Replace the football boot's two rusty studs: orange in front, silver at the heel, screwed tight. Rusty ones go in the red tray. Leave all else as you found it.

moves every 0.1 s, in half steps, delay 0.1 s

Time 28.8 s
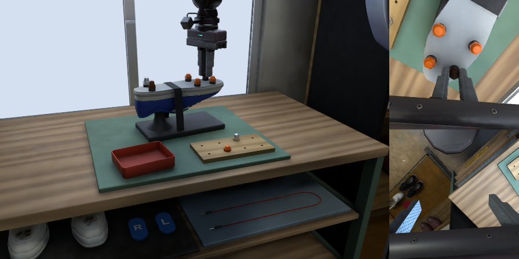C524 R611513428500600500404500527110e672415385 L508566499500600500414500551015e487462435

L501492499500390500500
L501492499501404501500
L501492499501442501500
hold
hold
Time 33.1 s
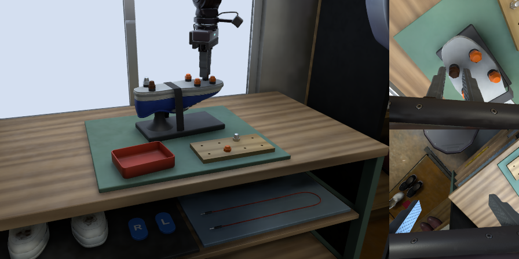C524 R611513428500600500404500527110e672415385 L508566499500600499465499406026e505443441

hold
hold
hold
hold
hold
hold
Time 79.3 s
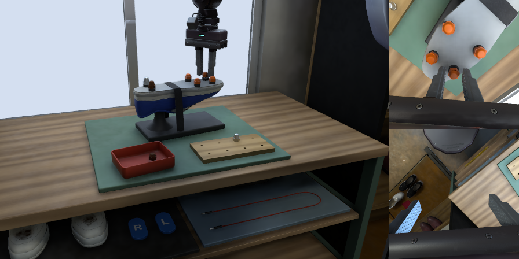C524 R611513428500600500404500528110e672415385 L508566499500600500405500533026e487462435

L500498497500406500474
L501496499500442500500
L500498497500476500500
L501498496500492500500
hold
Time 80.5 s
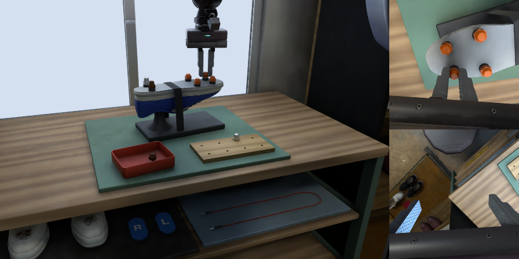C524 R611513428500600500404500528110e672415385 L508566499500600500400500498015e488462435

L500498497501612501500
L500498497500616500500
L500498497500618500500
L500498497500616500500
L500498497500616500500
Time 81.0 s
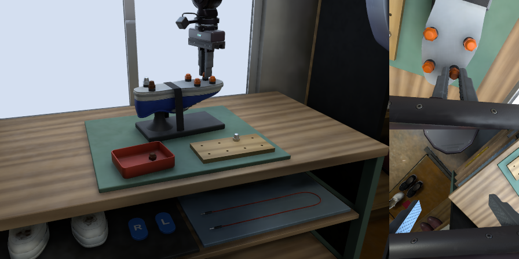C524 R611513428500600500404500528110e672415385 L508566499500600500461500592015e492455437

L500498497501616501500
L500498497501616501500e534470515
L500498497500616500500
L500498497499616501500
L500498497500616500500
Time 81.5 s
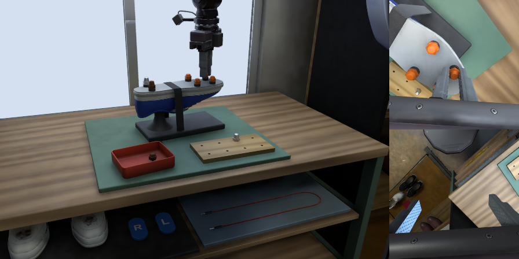C524 R611513428500600500404500528110e672415385 L508566499501600500565499576015e500447440

L500498497500616500500e518492507
L500498497501616501500e506502506
L500498497500616500500e500506503
L500498497500616500500e500506503
L500498497500616500500e501504504
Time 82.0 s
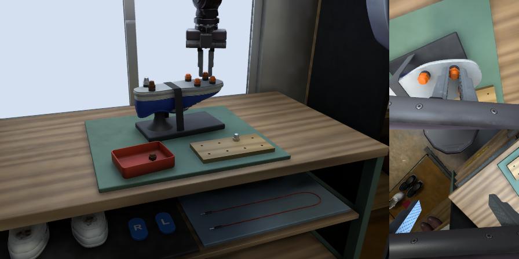C524 R611513428500600500404500527110e672415385 L508566499501600500599499485015e502445440

L500498497500616500500e503504506
L500498497501616501500e501504504
L500498497501616501500e501504504
L500498497500616500500e504504504
L500498497500610500500e511498506
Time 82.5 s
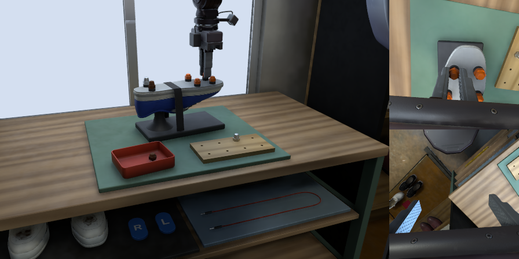C524 R611513428500600500404500528110e672415385 L508566499500600500520500402015e502446440

L500498497501596501511
L500498497501558501500
L500498497499520501500
hold
L501496499500492500500
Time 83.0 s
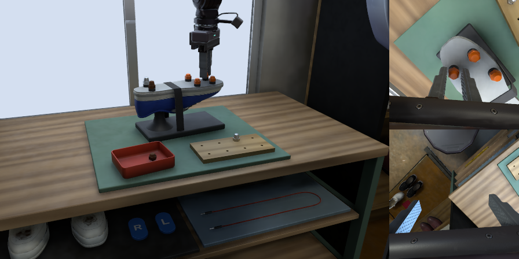C524 R611513428500600500404500527110e672415385 L508566499500600499463499407026e505444441

L503496497500458500500
L503498497501422501500
L501498496501398501500e465528492
L500498497500388500500
L500498497500384500500
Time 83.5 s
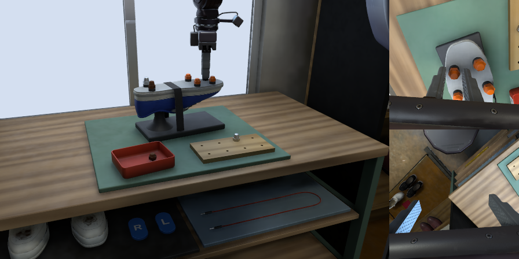C524 R611513428500600500404500527110e672415385 L508566499500600500515500401026e500447440

L503498497500384500500
L503498497501384501500
L501498496501384501500
L500498497500384500500
L501496499500384500500
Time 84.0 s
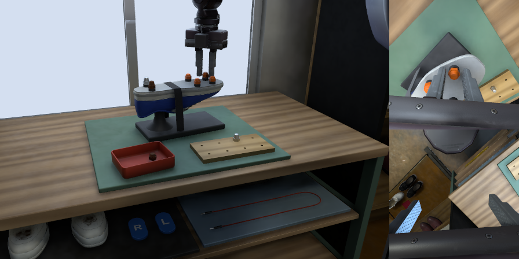C524 R611513428500600500404500528110e672415385 L508566499500600500595500469026e492454437

L500498497501384501500
L501498496501384501500
L501498496500384500500e489530500
L501498499500384500500e496518501
L500498497500384500500
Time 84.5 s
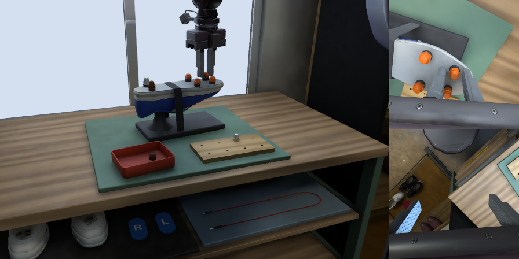C524 R611513428500600500404500528110e672415385 L508566499500600500561500579026e487462435

L503496497500384500500e504500504
L501498496500384500500
L503498497501384501500e507496507
L500498497500382500500
L500496497500384500500e507498507
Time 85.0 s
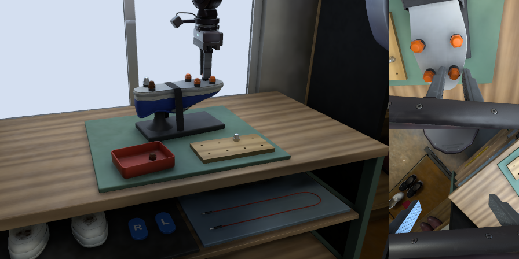C524 R611513428500600500404500527110e672415385 L508566499500600500455500590026e487462435

L500498497500384500500
L503496497500384500500e506500506
L501498496500392500500e507498507
L503498497500408500474e508492506
L501498496500440500500
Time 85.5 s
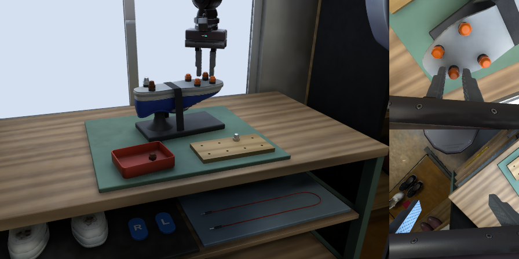C524 R611513428500600500404500527110e672415385 L508566499500600500401500513026e487462436

L500496497501476501500
L500498497500494500500
hold
hold
hold
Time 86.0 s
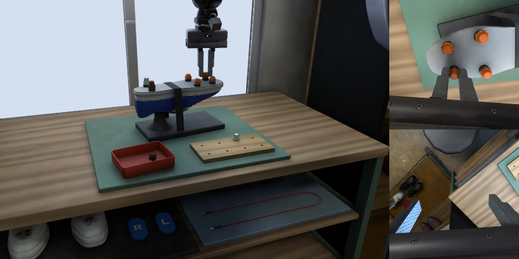C524 R611513428500600500404500528110e672415385 L508566499500600500401500485015e488462436

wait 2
L500498497501542501500
L500498497501586501500
L500498497500606500500
L500498497500612500500
L500498497500614500500
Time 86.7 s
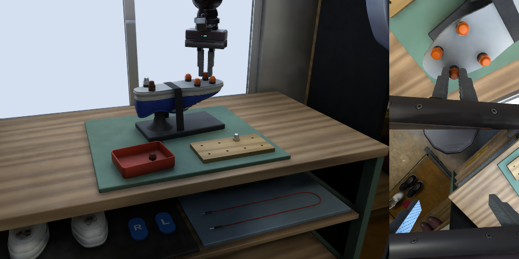C524 R611513428500600500404500528110e672415385 L508566499500600500407500538015e489459436

L501498499500616500500
L501498499500616500500
L500498497501616501500
L500498497501616501500
L500498497500616500500
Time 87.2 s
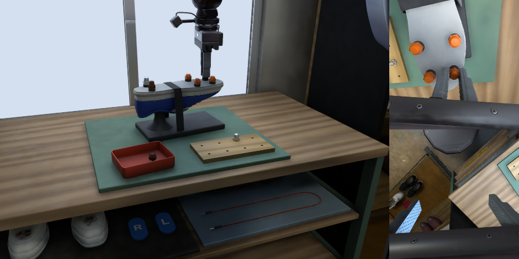C524 R611513428500600500404500527110e672415385 L508566499500600500493500600015e494452438

L500498497500616500500
L500498497500616500500
L500498497500616500500e528484512
L500498497500616500500e513496507
L500498497500616500500e504502504
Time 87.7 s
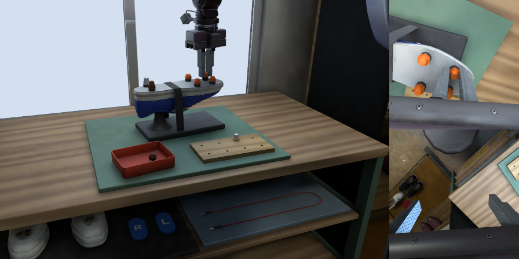C524 R611513428500600500404500528110e672415385 L508566499501600500586500550015e502445440

L500498497500616500500e501504504
L500498497501616501500e500506503
L500498497500616500500e500506503
L500498497500616500500e501506504
L500498497500616500500e504502504
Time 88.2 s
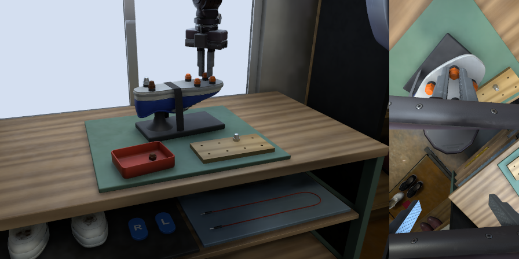C524 R611513428500600500404500527110e672415385 L508566499501600500576499435015e502446440

L500498497500616500500e506502506
L500498497500616500500e501504504
L500498497501610501500e501506504
L500498497501596501511
L500498497500558500500
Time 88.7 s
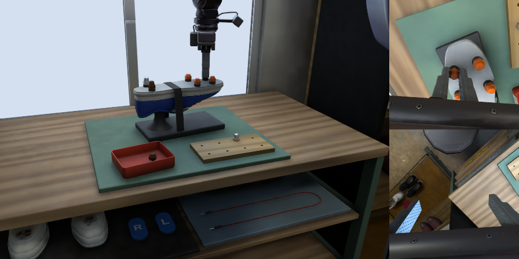C524 R611513428500600500404500527110e672415385 L508566499500600500480500402015e503445440

hold
hold
hold
hold
L503496497501494501500
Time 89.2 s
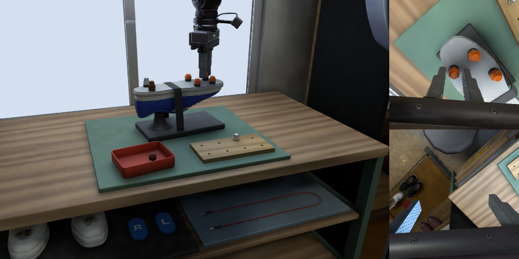C524 R611513428500600500404500527110e672415385 L508567499500600500464500407026e503445440

L503496497500460500500
L503498497500422500500
L500500497500398500500
L500498497500388500500e468532495
L500498497500384500500
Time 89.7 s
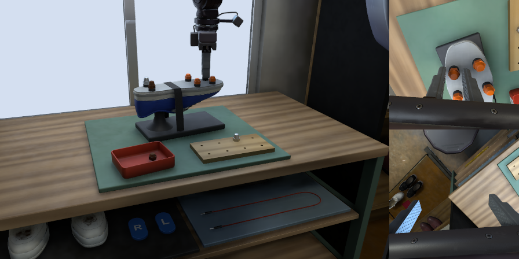C524 R611513428500600500404500528110e672415385 L508567499500600500526500403026e497449439

L500498497500384500500
L501498496500384500500
L503498497500384500500
L501498499500384500500
L500498497499384501500
